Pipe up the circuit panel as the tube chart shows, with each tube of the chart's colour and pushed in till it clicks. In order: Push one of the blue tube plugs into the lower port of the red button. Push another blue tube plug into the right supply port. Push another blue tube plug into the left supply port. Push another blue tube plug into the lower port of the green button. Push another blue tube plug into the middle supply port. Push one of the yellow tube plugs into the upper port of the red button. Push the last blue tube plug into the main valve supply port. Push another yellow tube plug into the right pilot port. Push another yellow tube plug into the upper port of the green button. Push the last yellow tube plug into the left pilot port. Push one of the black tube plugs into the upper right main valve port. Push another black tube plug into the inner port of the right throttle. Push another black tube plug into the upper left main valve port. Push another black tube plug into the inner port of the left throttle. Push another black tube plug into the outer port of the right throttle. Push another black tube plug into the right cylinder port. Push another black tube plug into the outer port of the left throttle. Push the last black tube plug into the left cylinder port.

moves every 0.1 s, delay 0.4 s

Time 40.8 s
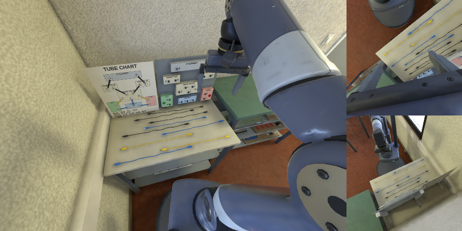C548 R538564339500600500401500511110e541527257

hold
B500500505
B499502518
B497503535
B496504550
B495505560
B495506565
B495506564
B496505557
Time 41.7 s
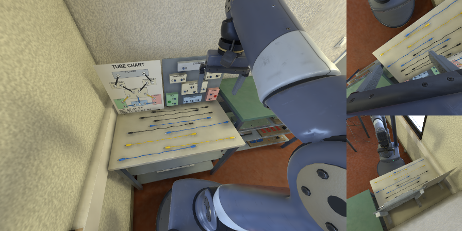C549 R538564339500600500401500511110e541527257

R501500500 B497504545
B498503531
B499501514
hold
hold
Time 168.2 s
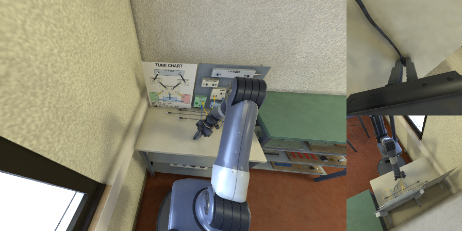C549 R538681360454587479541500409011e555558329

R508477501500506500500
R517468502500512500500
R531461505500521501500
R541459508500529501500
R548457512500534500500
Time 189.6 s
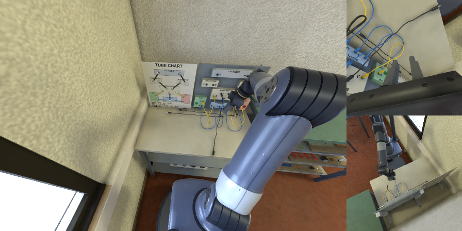C549 R575626373470595508464496407027e559537299

R491547468497466509500
R491538468497466506500
R491530467497465502500
R492523467498465500500
R492519468499466499500
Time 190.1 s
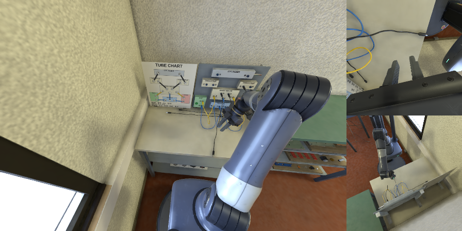C549 R570649356457588481528493404027e564543307

R493517470500468499500
R495512477500476499500
R497508485500485499500
R498504493500492499500
hold
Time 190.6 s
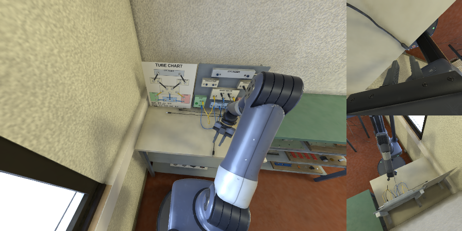C549 R566664339476586455580491441027e562548315

hold
hold
hold
hold
R501499500
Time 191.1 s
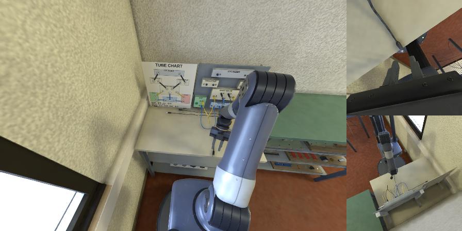C549 R565667333487586451590490458027e558547316

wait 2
R500500499
hold
R500501499
R500507499500501500500
R499514498500503500500
R499521498500504500500
R499525498500503500500
R499522499
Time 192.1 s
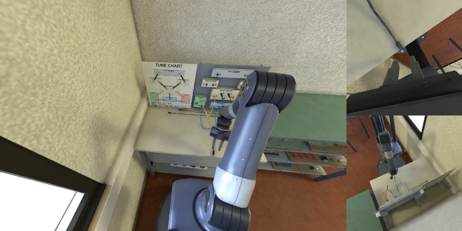C549 R565667334487586451590490458027e558547316

R500516499501501500500
R500510499
R500506500
R500503500500500500500
hold
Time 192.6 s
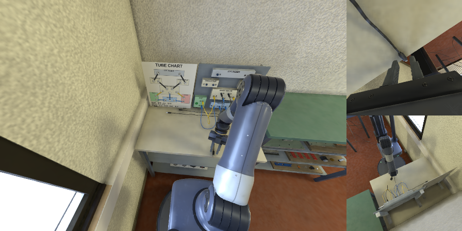C549 R564678333485586451588490454027e560553323

hold
R500502500500500499490
R500501500500500499474
hold
hold
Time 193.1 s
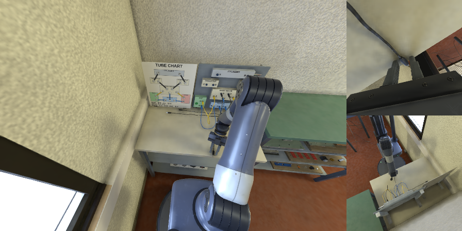C548 R564681333484586452588490454027e561555324

hold
R501499499500500500500
R501495499501500501500
R500489499
R500478503503504502500
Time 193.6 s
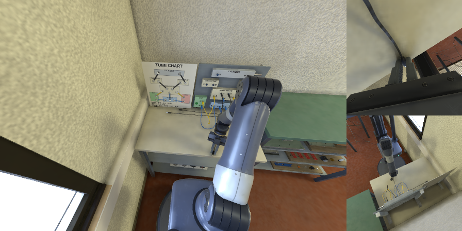C549 R564681333484586452588490453011e561555324

R501467510505510501500
R503458519507519499500
R503454526507527496500
R504453530507531494500
R504453532507533493500
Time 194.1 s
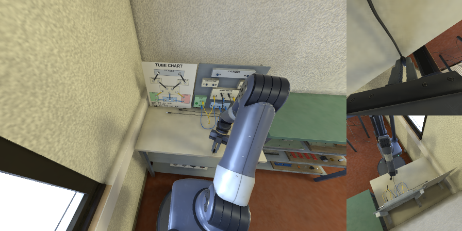C549 R564674334481587456586493449011e561552320

R504457534505534494500
R504461534503534496500
R505467535502535498500
R505470535501535499500
R505472535501535500500
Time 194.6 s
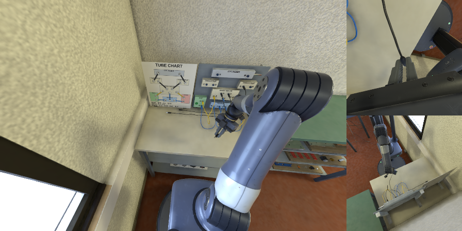C548 R566649350473594481547496412011e558539304

R505472535501535500500
R505472535501536502500
R505474534502535503500
R506475534505535505500
R506477533507534507500
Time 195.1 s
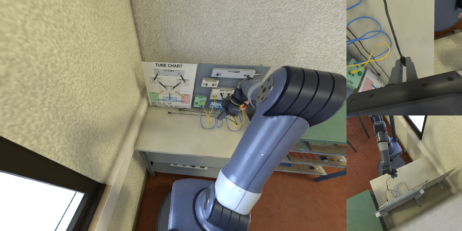C549 R569632369470595503483497401011e557536299

R506478532508534507500
R506479532508534506500
R506483533508535503500
R506490533506534501500
R505496532504533500500
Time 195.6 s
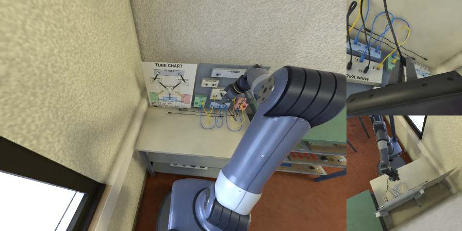C549 R572618388472592529427499432011e557536298

R505500530502532500500
R504501522501524500500
R503501514500516500500
R502500506500508500500
hold
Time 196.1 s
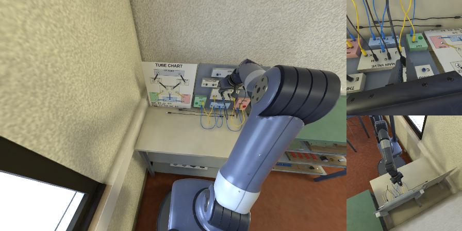C549 R575612406494587550401500489011e554536299

hold
hold
hold
hold
R500500498
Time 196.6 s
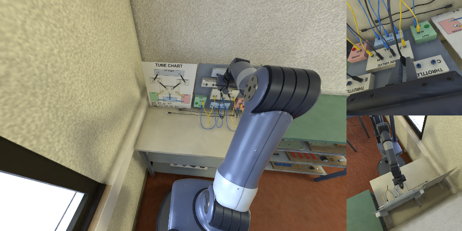C549 R576613411505586550400500509011e552538303

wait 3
R495501503
R489504508
R485507512
R484507514
R489505513
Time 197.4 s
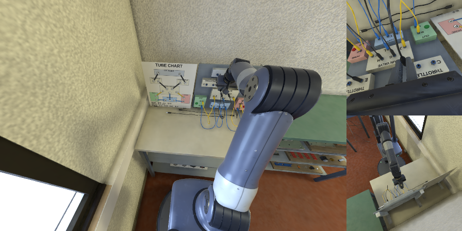C549 R576613411504586550400500509011e552538303

R495502512
R499500510
R501500508
R501499508
R501499509
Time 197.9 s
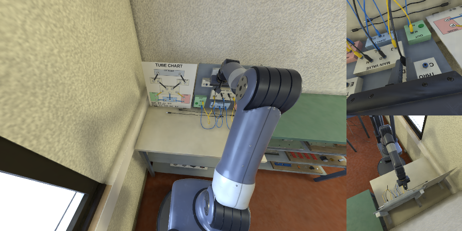C549 R569616418505587550400500509011e550541309

R501499510
R502499511
R502499512
R502500512
R501500509
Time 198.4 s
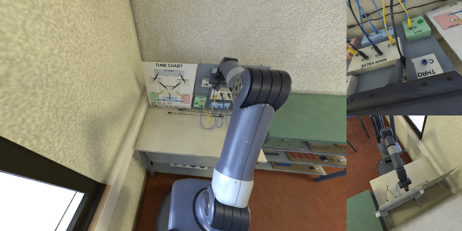C548 R569617423505587549400500509011e551544313

hold
hold
R501500502
R500500497
R500500496
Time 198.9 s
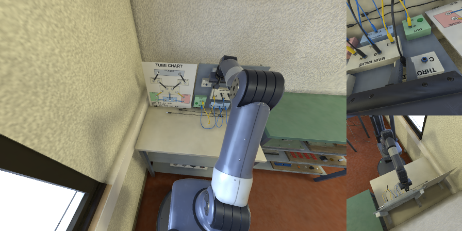C548 R569616426504588548400500509011e551546317

hold
hold
R500499497499500500513
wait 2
R500499497500500500500
hold
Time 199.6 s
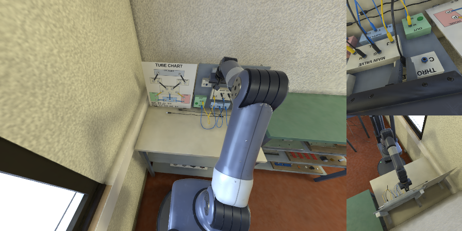C549 R569617424505586550400500509011e551545314

hold
R500499497
hold
R500498498
R500493495
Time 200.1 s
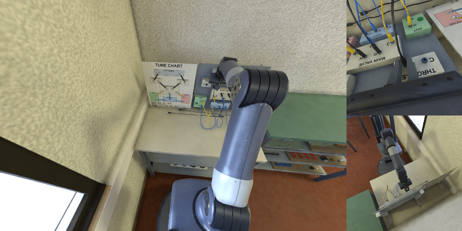C549 R569617424505586550400500509019e551545314

R499486489
R498479479
R493477472498497500500
R484482471495492500500
R472490478491485499500
R459500492487477497500
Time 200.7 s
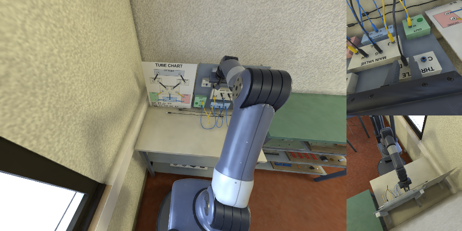C549 R569614422505586550400500509024e550543312

R448509503487471496500
R442518508491467496500
R441524508496466497500
R445531508501468499500
R451539507505471501500
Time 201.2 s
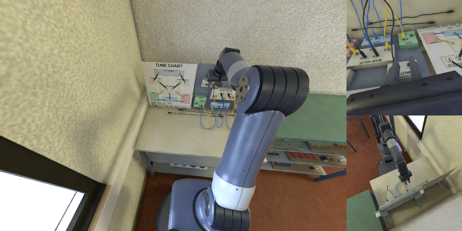C548 R557607411497592539401502487024e547538306

R459549505507475504500
R466555504508479507500
R469558504508480508500
R468556504507480508500
R465550504505479506500
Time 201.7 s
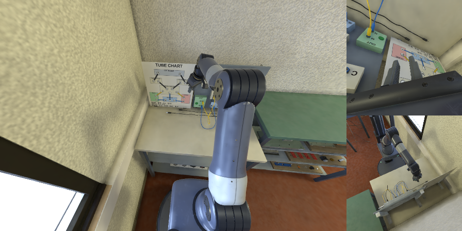C549 R527622416482594528426506433024e539546317

R462544505504477504500
R460538505503476502500
R463531505502478500500
R474521503501484500500
R485512501501490500500
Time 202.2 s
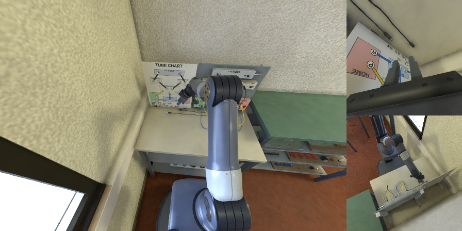C549 R508652418460587527457508410024e536558329

R494505500
hold
hold
hold
hold
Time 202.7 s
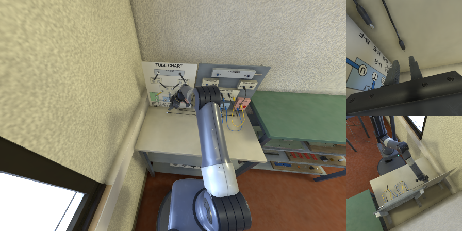C549 R491667421452586514490510401024e530573340

R501498499
R501498500
R501498500
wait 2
R501506500500505501503
R501514501500510501504
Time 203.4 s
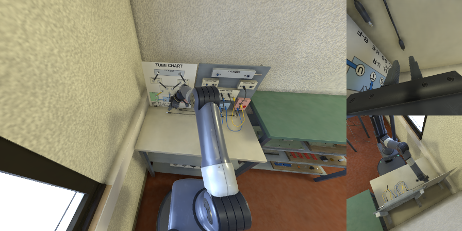C549 R491667421451586514491510401024e530574340

R501521501500513500500
R501524501500514500500
R501521501500509500500
R501515500
R500509499
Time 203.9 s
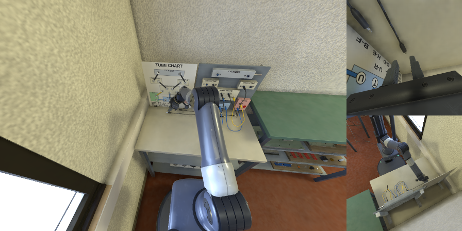C549 R491671422452586518481510402028e529574340

R500505499
R501502499
hold
hold
R501500500500500500488
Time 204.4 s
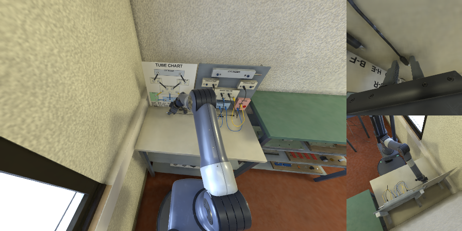C549 R491680422455586523471510405028e528578342

R501499500500500500472
R501499500
hold
hold
R501498499
R501494499
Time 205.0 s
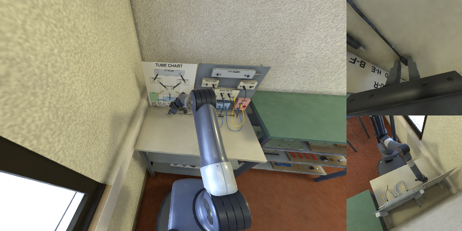C549 R491680422454586523471510405014e528578342

R500488498498500500500
R498479494497502501500
R495470489497503501500
R490464480497505501500
R486461472498508501500
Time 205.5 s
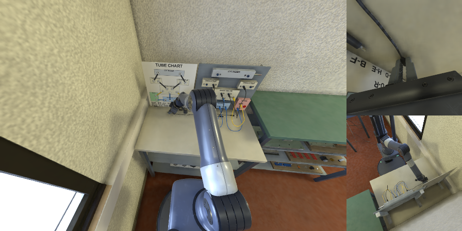C549 R491680422454586523471510405011e528578342

R483460467498509501500
R482460465498509501500
R481460464498510500500
R482460464499510500500
R483460464499510501500
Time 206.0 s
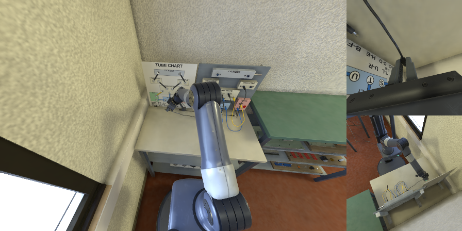C549 R487664414455586523462505407011e527564333

R483459465499510501500
R484459466499510501500
R487458468499512501500
R496456473499516501500
R506452478499519500500
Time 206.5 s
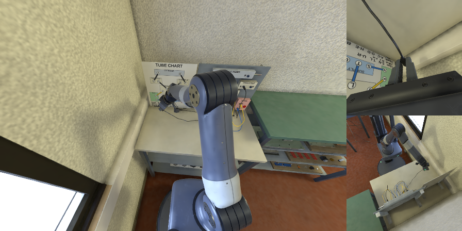C549 R477642396459586529446502416011e524544312

R513449482499522500500
R517449485499524500500
R519449486500524500500
R520450487500524500500
R524455489500523500500
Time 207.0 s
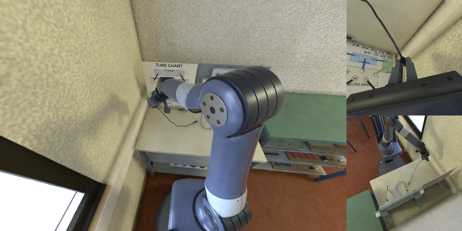C549 R473619380467586538425501433011e527532290

R530464492499520500500
R541476497499516500500
R549488501500512500500
R554496503500509500500
R556499504500508500500
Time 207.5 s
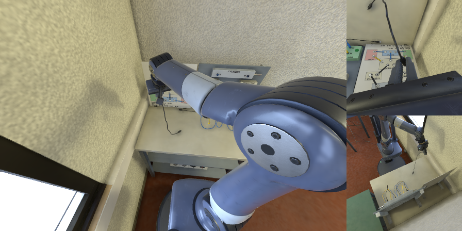C548 R483593373486586548404500472011e534528273

R557500505500508500500
R557500505500508499500
R557500504500508499500
R557502503500508499500
R557507499500506499500
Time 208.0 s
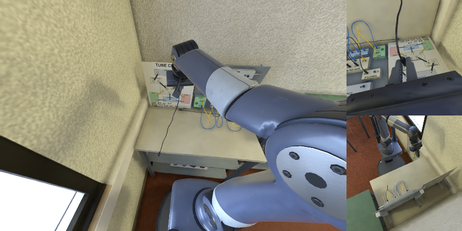C548 R509586373496587550400499494011e540527265

R557513494500504500500
R558517491500503500500
R561520491
R561520492499500499500
R562519494
